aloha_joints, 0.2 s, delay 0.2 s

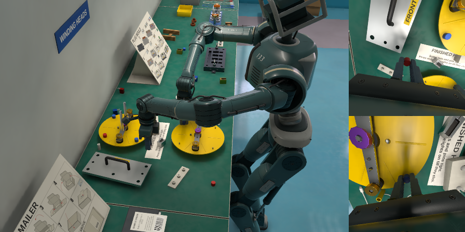R joints 89 9 -114 90 -90 66 154, 421 10 59, 0 0 -100, 96 29 0, 16. L joints 98 41 -116 81 -81 70 -143, 535 264 120, 0 1 -100, 0 -100 -1, 16. Torso joints 427. Base. Camera 256 1382 1135, 12 -79 -60, -99 -15 0
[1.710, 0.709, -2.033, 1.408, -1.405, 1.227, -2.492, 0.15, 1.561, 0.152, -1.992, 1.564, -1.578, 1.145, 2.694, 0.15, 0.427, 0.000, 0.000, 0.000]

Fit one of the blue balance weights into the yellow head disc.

[1.710, 0.709, -2.033, 1.408, -1.405, 1.227, -2.491, 0.00, 1.563, 0.152, -1.990, 1.562, -1.576, 1.148, 2.692, 0.29, 0.427, 0.000, 0.000, 0.000]
